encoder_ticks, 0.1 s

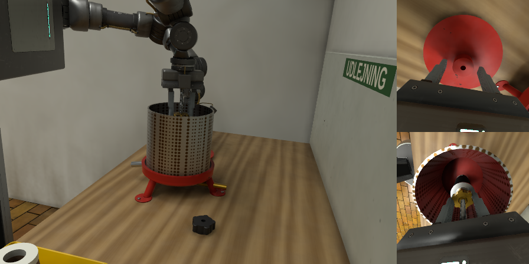R joints 111 -5 -123 84 -57 23 -103, 538 -5 228, 1 0 -100, 97 23 1, 44. L joints 89 27 -125 83 -54 3 -30, 555 269 47, 0 -1 -100, 4 -100 0, 72. Torso joints 746. Base. Camera 600 -858 426, -1 96 -28, 100 3 7
3308,1994,654,3008,1395,2314,875,44,3059,2351,625,2995,1429,2084,1710,72,746,0,0,2048

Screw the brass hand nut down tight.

3278,2009,709,2992,1329,2292,1153,34,3038,2344,622,2976,1443,2076,1702,72,745,0,0,2048
